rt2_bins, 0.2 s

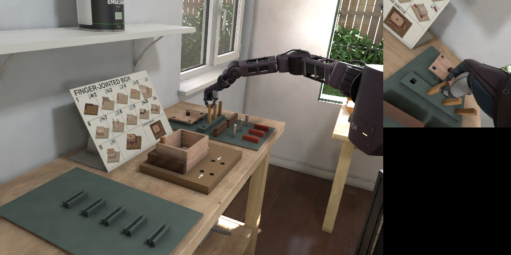R 501 -568 114, 0 0 -100, 88 -48 0, 2, tips 13 30 104, 13 51 105, 6 37 58, -8 34 52, -18 33 47. Base. Camera 614 817 549, -2 -93 -37, -100 0 5

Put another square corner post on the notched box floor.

0 128 129 162 128 128 128 254 128 128 128 128 128 128 128 128 127 128 128 127 129 128 127 128 128 128
